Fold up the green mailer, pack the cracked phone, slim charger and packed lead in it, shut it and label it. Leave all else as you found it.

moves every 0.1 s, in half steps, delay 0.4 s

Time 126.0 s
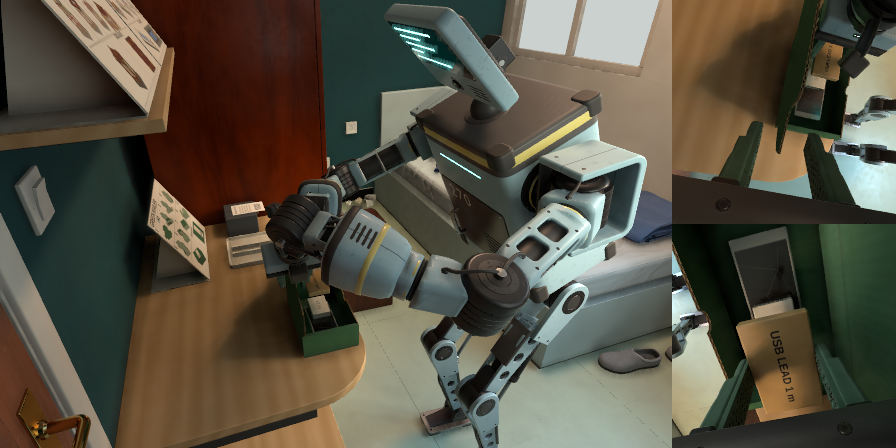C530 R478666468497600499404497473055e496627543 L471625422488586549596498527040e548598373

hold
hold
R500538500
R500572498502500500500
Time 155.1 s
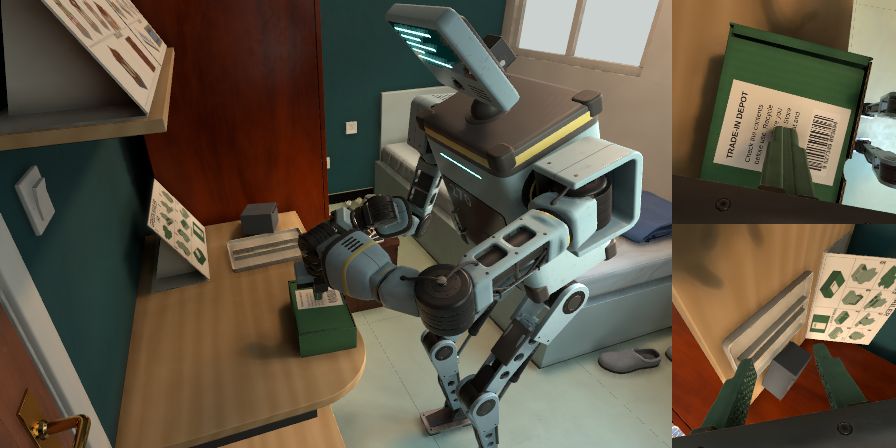C530 R477657521418550528442431457054e556671562 L479670463493594533598500520000e539617393

R441506573523496472500 L532512505e508504487
R439506573523494472506 L512522502e505504495
R439506573523494472500 L502522500
R441508573521494471507 L502518500
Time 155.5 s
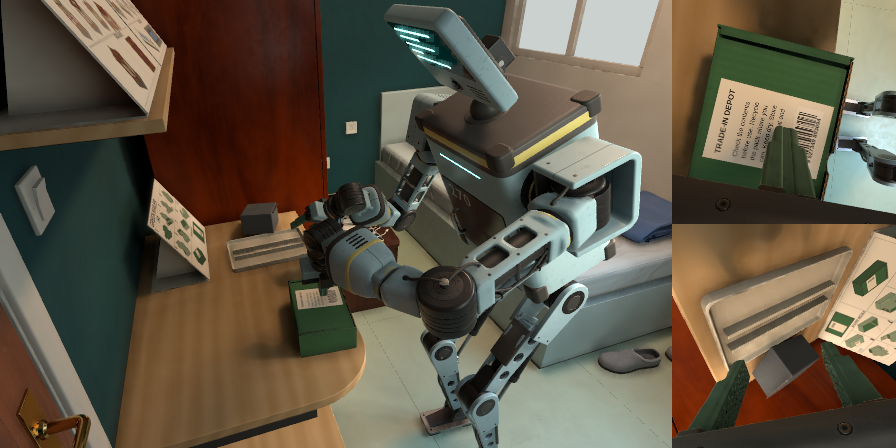C530 R463659538429562535432454443068e543666569 L484667464493594533598500520000e540616390

R440512575521494473500 L500512500
R439526573518496481508
R440546567508498491500
R455544547
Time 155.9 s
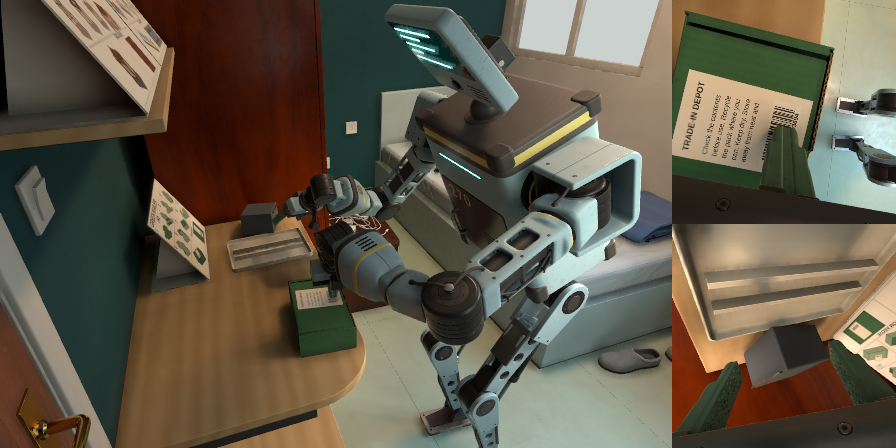C530 R449660553442568544427481434081e532659575 L488670465493594533598500520000e542617388

R480522521500500500500
R495506503
hold
hold
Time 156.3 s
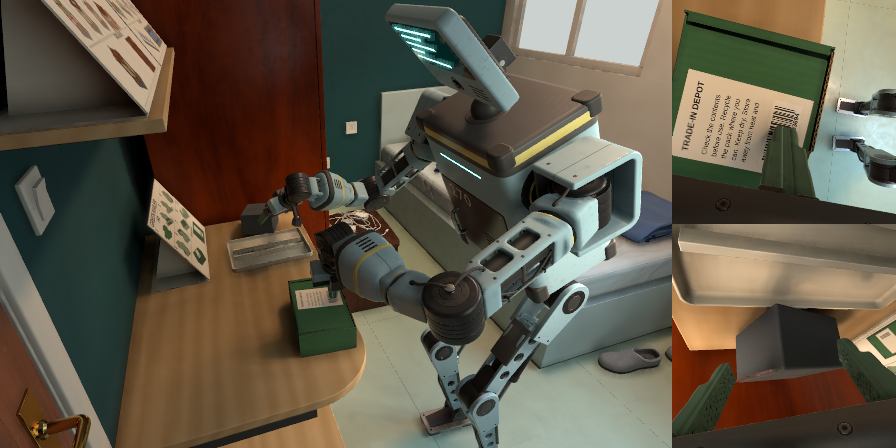C530 R436666569451571551427500431096e525652580 L488670465493594534598500520000e542618388

hold
R491516507 L500488500
R485530514 L500464498500500500540
R485532516 L502434486500500500540
R490526512 L510424467500500500540
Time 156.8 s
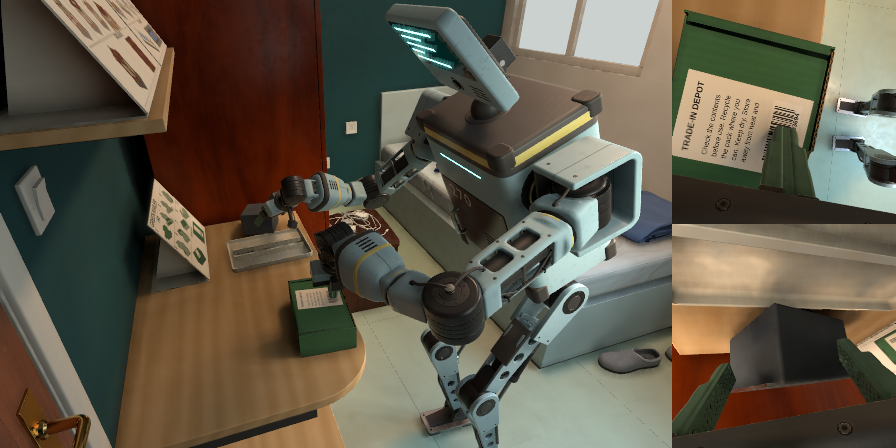C530 R433669572451571551427500431096e524652581 L488670465493594534598500520000e542618388

R490522510 L516436446500500500540
R492520509 L525456429500500500531
R490510508500498500500 L528470420e546478437
R488504508500496500500 L531478418e549480438
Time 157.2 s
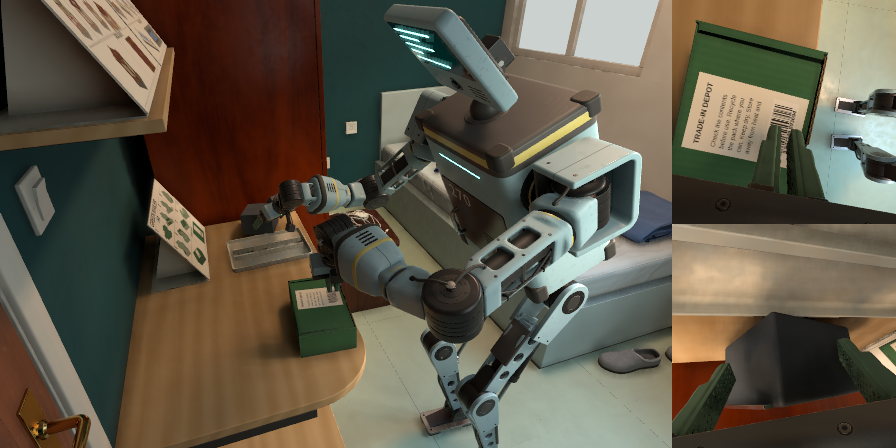C530 R431674574451571551427500431096e525652581 L489662464493594533598500520015e541614387

R482502511500492502500 L531482418500500498500
R478502512500490502500 L528484424
R474502512500486500500 L515488452
R472502511500484500497
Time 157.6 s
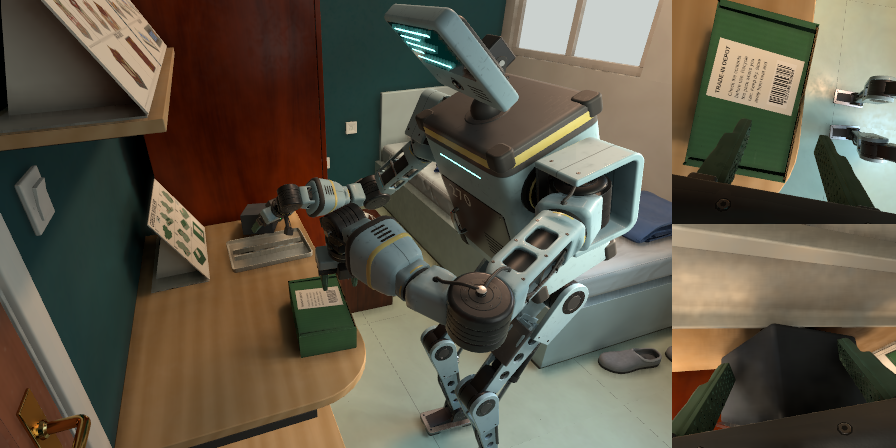C530 R429677576451571551428500431097e525652581 L494651449492594533598501521060e549609375

R470500511500482502500
R468500511498480502500
R470500511500480502500
R470498511500482502500 L500502500
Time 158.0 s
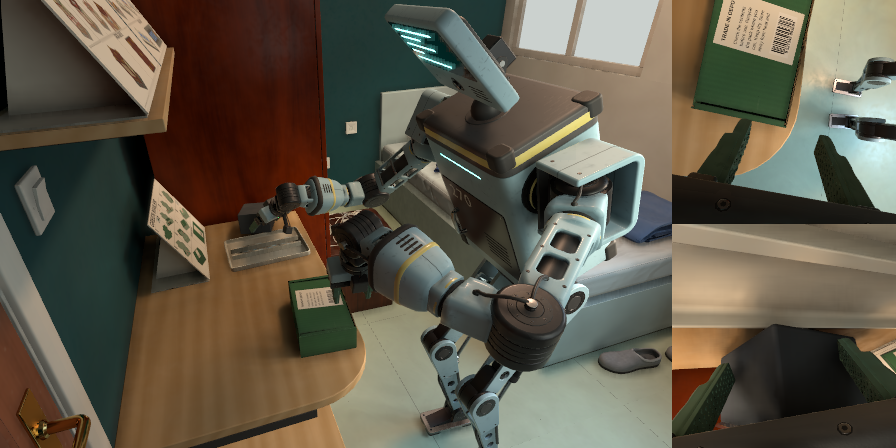C530 R426677578449571549431500427097e524651582 L500648434492594533598501521060e559606364

R470498509500482502500
R470498509500482502500
R474498508500484502500
R479498506500486500500
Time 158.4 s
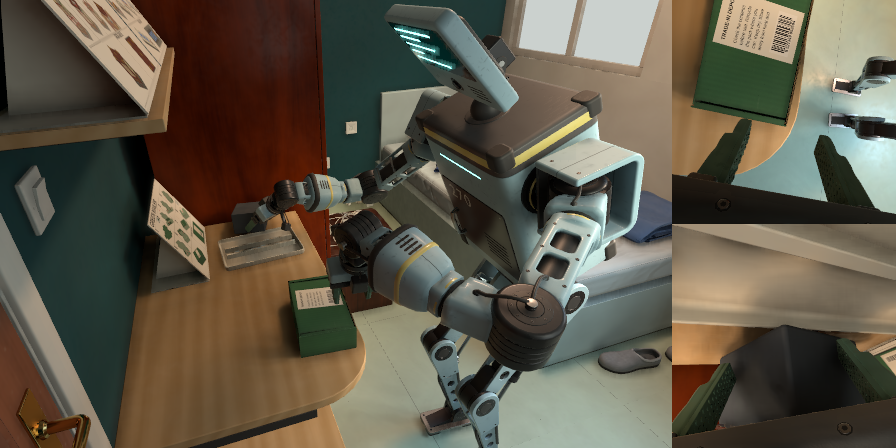C530 R421678580443571542440500420095e523649585 L500648434493594533598500520060e559606364

R483498505500490500500
R486498502500492502500
hold
hold
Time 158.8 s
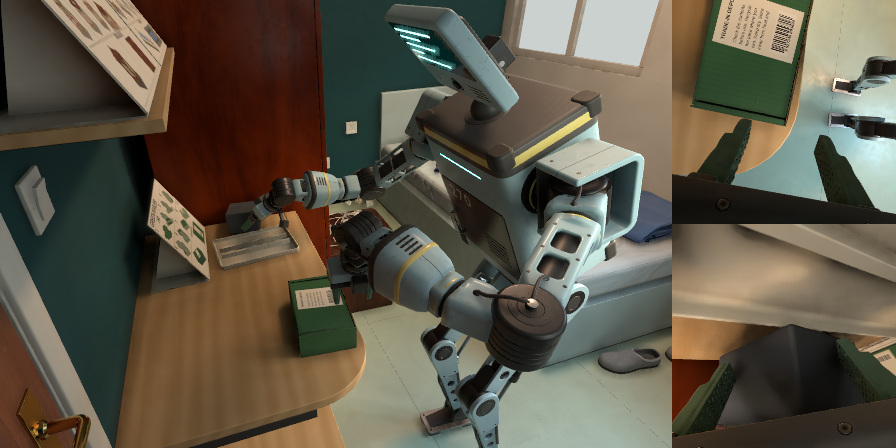C530 R416678582439571536449500414095e522647587 L500648434493594533598500520060e559606364

hold
hold
hold
hold
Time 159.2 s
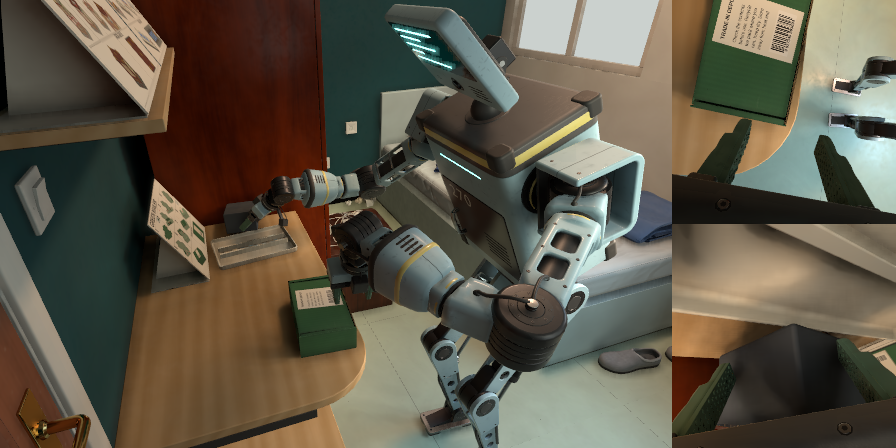C530 R414678583438571534452500412096e522646588 L500648434493594533598500520060e559606364

L496502499
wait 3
R514476488498492498500e508500510
R533454475497488491500
R541454473497484483500
R540464470494478477500 L502500500
R534466465492476474500
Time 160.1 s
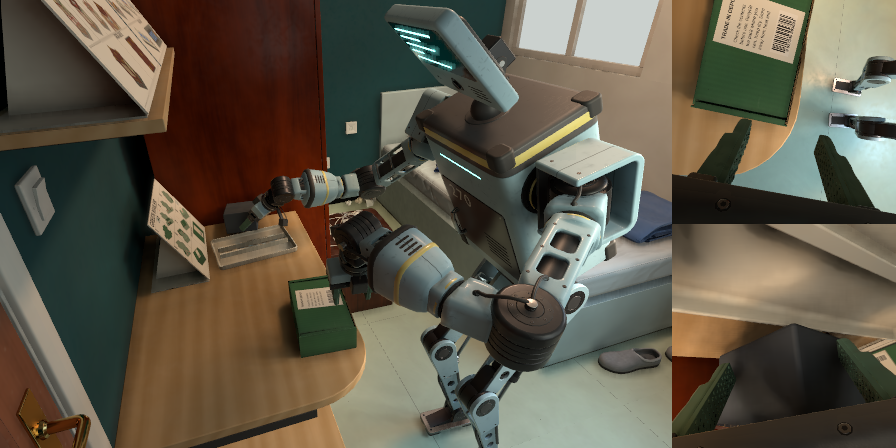C530 R414678583438571533452500412096e522646588 L500648434493594533598500520060e559606364

R529472460492476474460
R516486454492478474460
R502500452492478474460
R488522465492478474500
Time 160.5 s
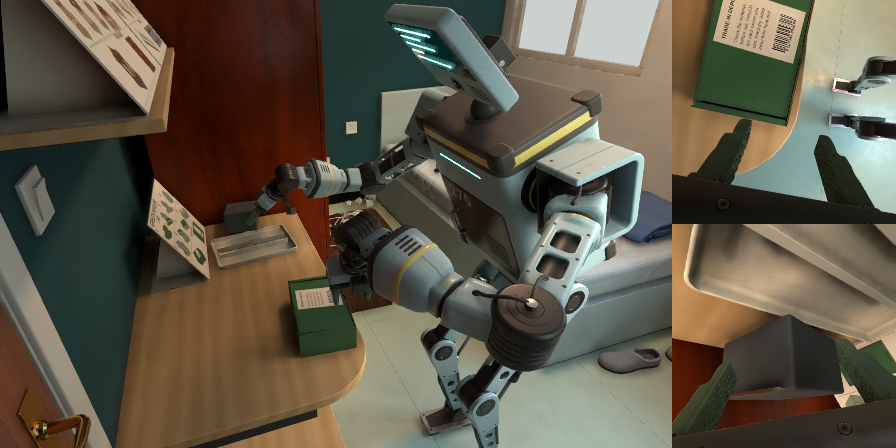C530 R422669577443578524463502407094e523643592 L500648434493594533598500520060e559606364

R477538482492478476500
R469548493493480481460
R466550496497486483460
R476536500497492491460
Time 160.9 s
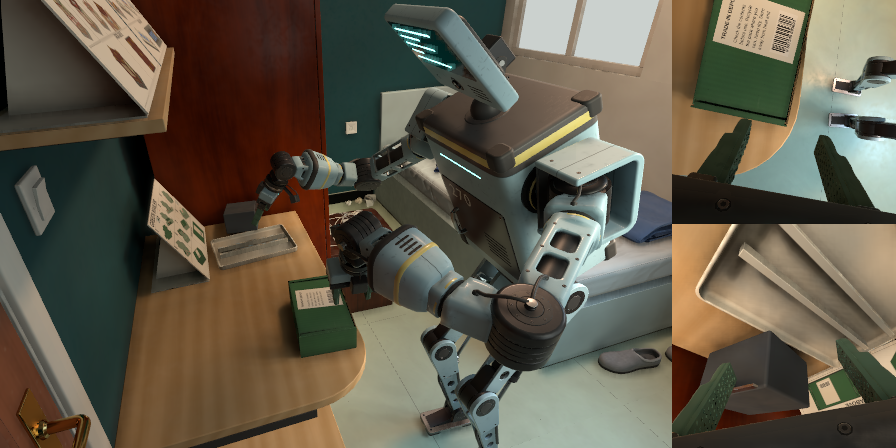C530 R426666568456589511480502402094e518640591 L500648434493594533598500520060e559606364

R490520500498496498470
hold
hold
R500496500
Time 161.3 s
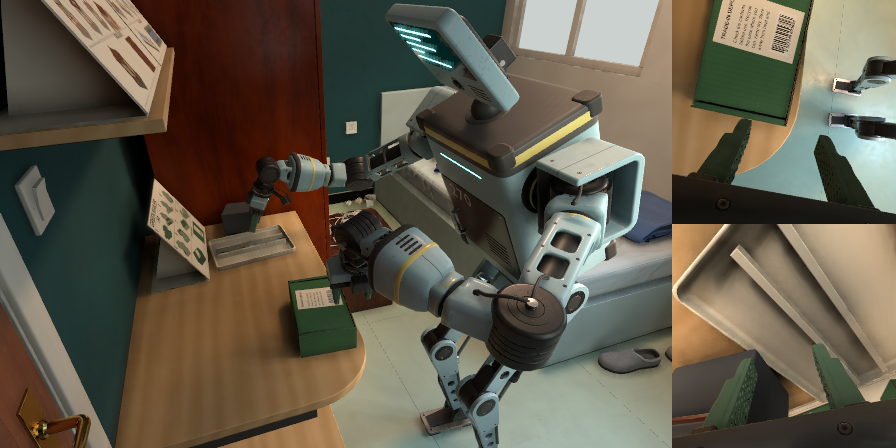C530 R420674565470595502494501400046e510636583 L500648434493594533598500520060e559606364

hold
hold
hold
hold
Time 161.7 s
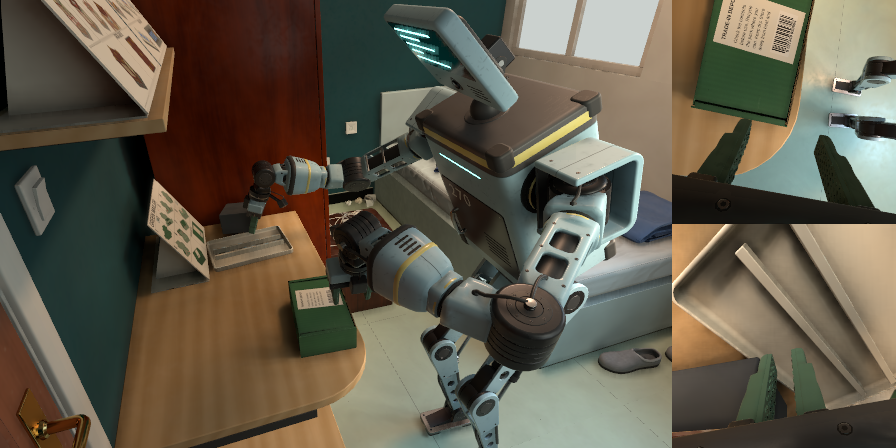C530 R419677565471596501496500400016e509636582 L500648434493594533598500520060e559606364

R490506498514500498510
R478510496529500499500
R473510491535500498500
R475510494533500498500
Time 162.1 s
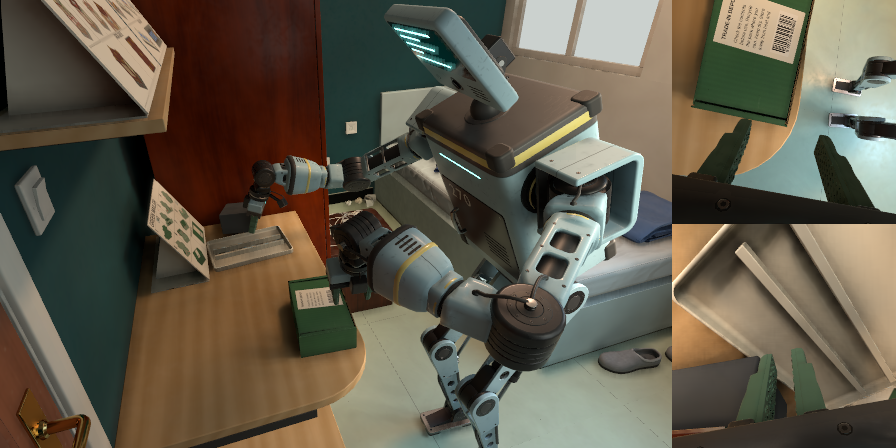C530 R419676565471596501496500400016e509636582 L500648434493594533598500520060e559606364

R482520497520500499500
R490530500508500501516
R498522502
R500506498500500500511
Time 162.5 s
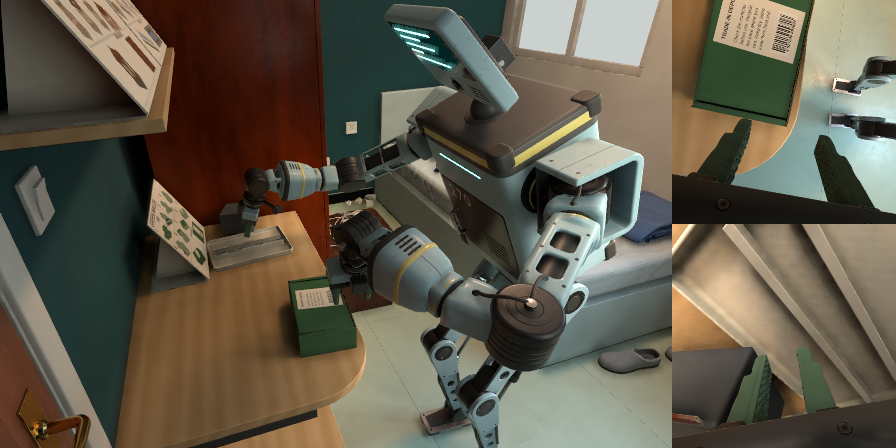C530 R414679564472594520496520402026e505633576 L500648434493594533598500520060e559606364

R502504498
R504502503500500500510
R506502503
R505500505500500500510
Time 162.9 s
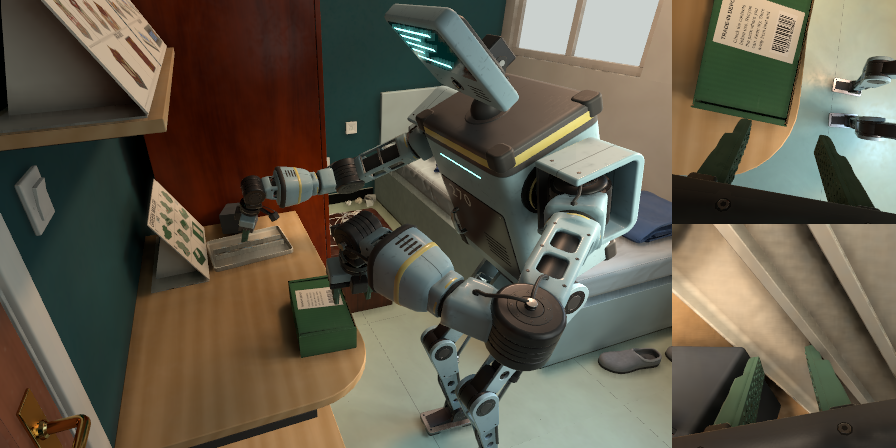C530 R412682564471592526496526404044e502632571 L500648434493594533598500520060e559606364

R507500507
R505498509500500500508
R507498509
R506498513502502500508
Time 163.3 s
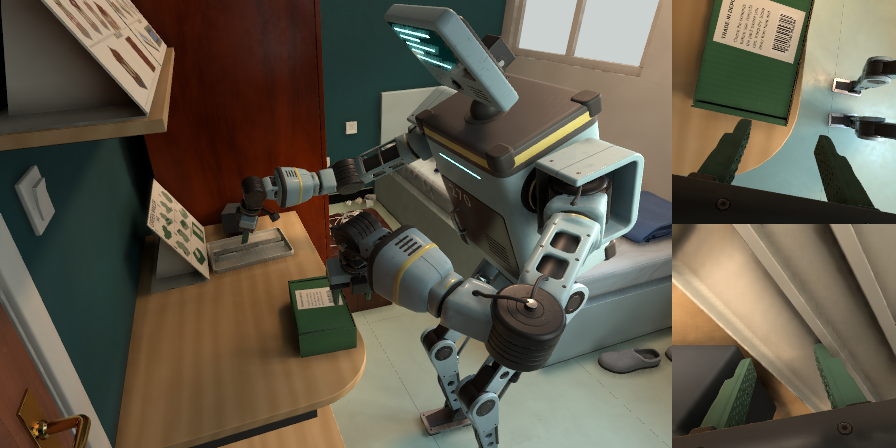C530 R413682563472592526496526403064e503633571 L500648434493594533598500521060e559606364

R505496515
R505496517
hold
hold
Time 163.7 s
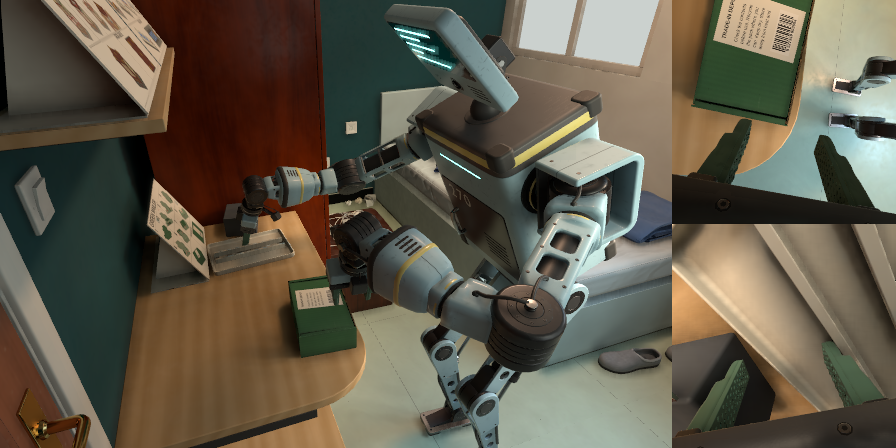C530 R414682563471593524497525403074e503634572 L500648434493594533598500521060e559606364

hold
R500498512502502500460
R500498512502502500460
R500498512504502501460
hold
R500498512502502500500
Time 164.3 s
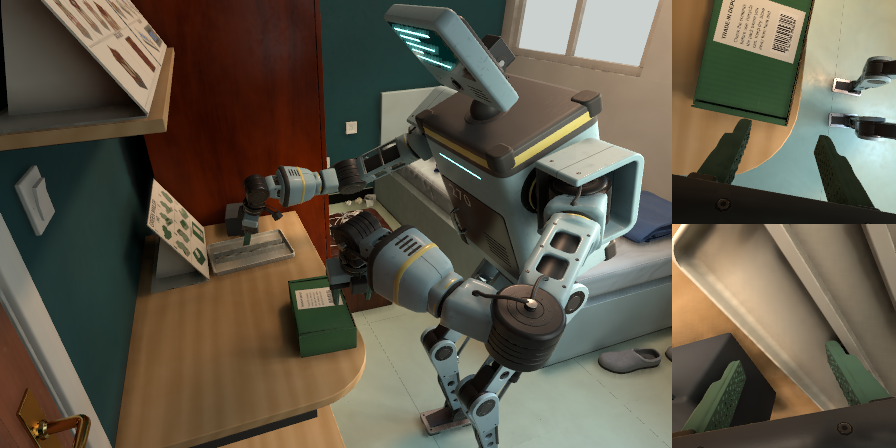C530 R415682564471593524497525403075e504634574 L500648434493594533598500520060e559606364

hold
R502498502500500500460
R500500498500500500460
R500500498500500500464
hold
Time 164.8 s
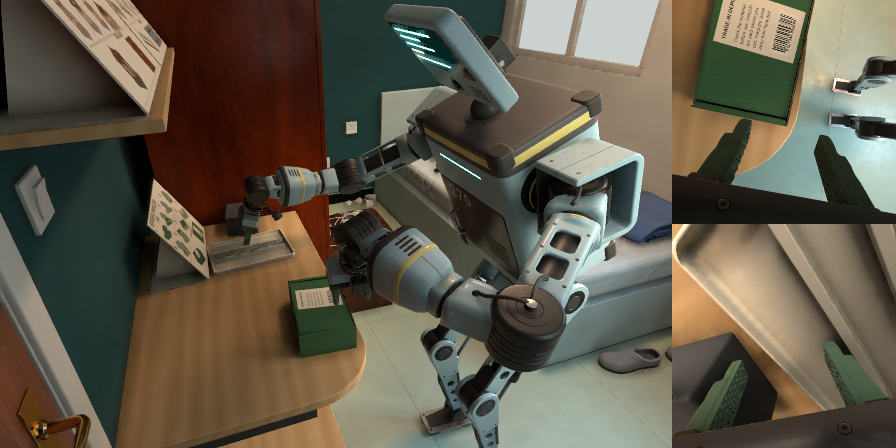C530 R415681565471592526496526403057e504634574 L500648434493594533598500520060e559606364

hold
hold
R515502496
R541504487
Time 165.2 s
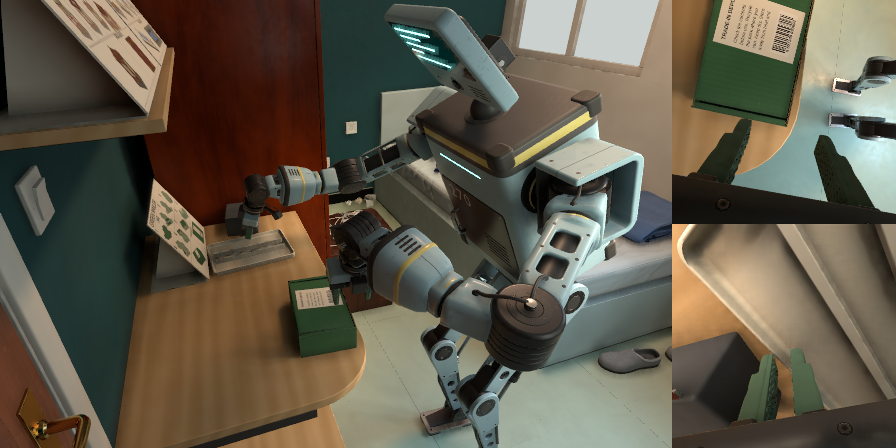C530 R415681565471592526496526403007e504634574 L500648434493594533598500520060e559606364

R563508489e543538534
R577512503
R578510516
R573506521
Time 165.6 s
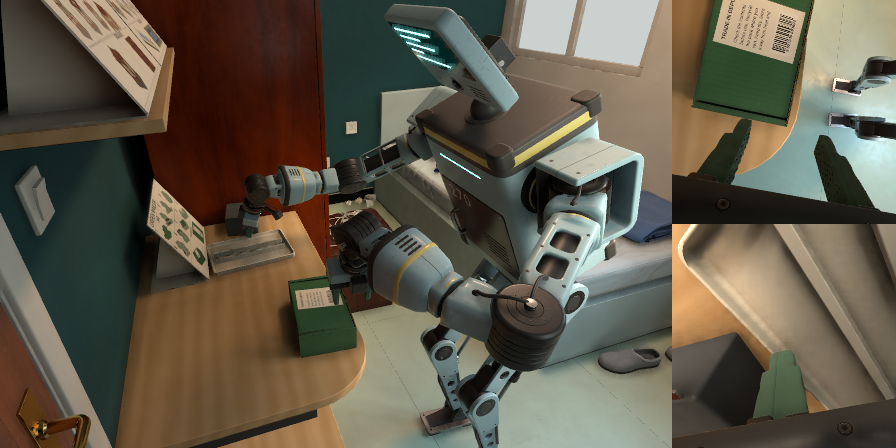C530 R416682565471592526496526403000e505634575 L500648434493594533598500520060e559606364

R562504519
R548502514
R539500511
R539500511
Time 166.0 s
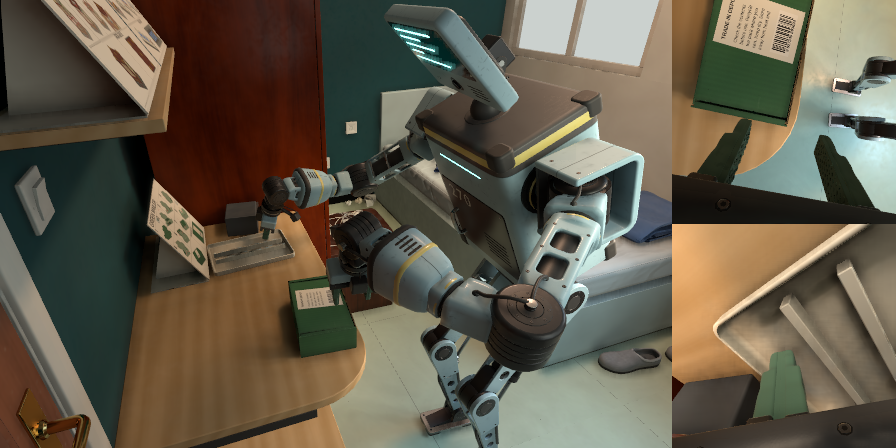C530 R431684565471592526496526403000e516642585 L500648434493594533598500520060e559606364

R543500512
R547500510
R541500509
R533500508e524502516
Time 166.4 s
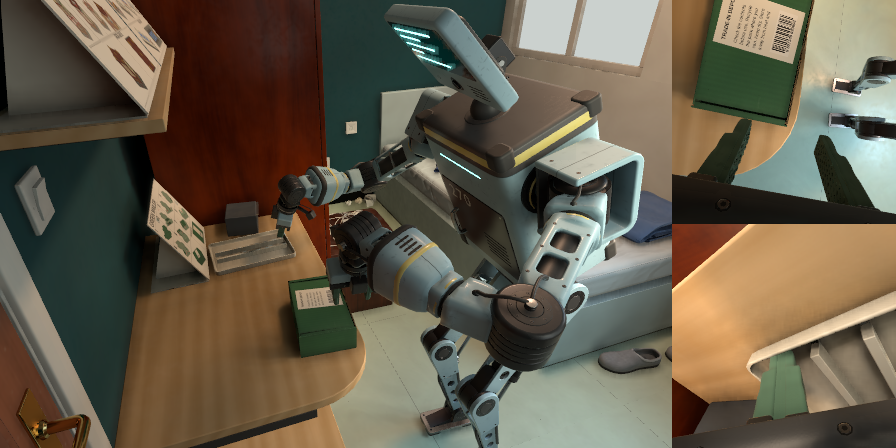C530 R443684568471592526496526403000e524643594 L500648434493594533598500520060e559606364

R523500506
R516502503
R510502502
hold
